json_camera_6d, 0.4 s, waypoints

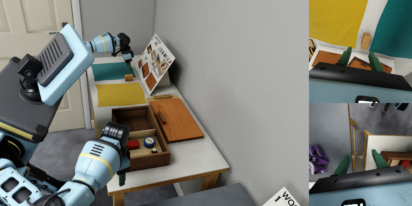R -138 271 945, -7 81 58, -52 -52 68, 66. L -173 -239 1721, 11 78 61, -29 -57 77, 52. Base. Camera 920, 7 -81 -58
{"right": {"position": [-0.138, 0.271, 0.945], "rotation": [-0.854, 0.255, -0.454, -0.516, -0.524, 0.677], "gripper": 0.066}, "left": {"position": [-0.173, -0.239, 1.721], "rotation": [-0.952, 0.264, -0.158, -0.285, -0.567, 0.773], "gripper": 0.052}, "base": [0.000, 0.000, 0.000]}

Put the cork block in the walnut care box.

{"right": {"position": [-0.138, 0.271, 0.945], "rotation": [-0.854, 0.254, -0.454, -0.516, -0.525, 0.677], "gripper": 0.066}, "left": {"position": [-0.176, -0.223, 1.754], "rotation": [-0.951, 0.267, -0.155, -0.287, -0.573, 0.768], "gripper": 0.052}, "base": [0.000, 0.000, 0.000]}
